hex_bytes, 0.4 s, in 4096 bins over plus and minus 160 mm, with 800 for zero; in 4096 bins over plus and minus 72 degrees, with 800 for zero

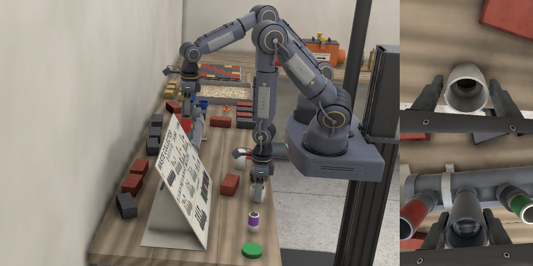R -17 639 1766, -1 100 0, 6 0 100, 47. L 236 827 1477, -1 100 0, 8 0 100, 65. Base. Camera 859, 2 38 92, 100 -5 0

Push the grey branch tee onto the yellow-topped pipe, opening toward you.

7F3804892800800800A997FA8027FD800800800697800800800
